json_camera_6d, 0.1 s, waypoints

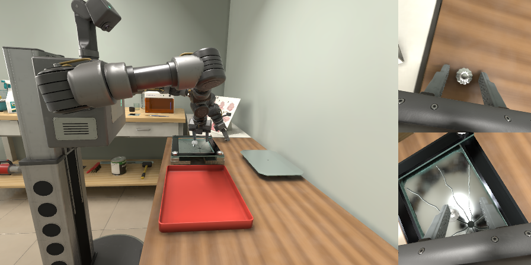R 10 32 1002, 4 70 71, 98 10 -15, 54. L 185 35 1241, 46 84 27, 9 26 -96, 54. Base. Camera 366, 4 -97 -26
{"right": {"position": [0.010, 0.032, 1.002], "rotation": [0.173, -0.706, 0.686, 0.984, 0.097, -0.148], "gripper": 0.054}, "left": {"position": [0.185, 0.035, 1.241], "rotation": [0.881, -0.471, -0.038, 0.095, 0.255, -0.962], "gripper": 0.054}, "base": [0.000, 0.000, 0.000]}

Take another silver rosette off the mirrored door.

{"right": {"position": [0.008, 0.043, 1.006], "rotation": [0.164, -0.695, 0.700, 0.985, 0.079, -0.152], "gripper": 0.054}, "left": {"position": [0.187, 0.001, 1.230], "rotation": [0.881, -0.471, -0.042, 0.092, 0.258, -0.962], "gripper": 0.054}, "base": [-0.001, 0.000, 0.001]}
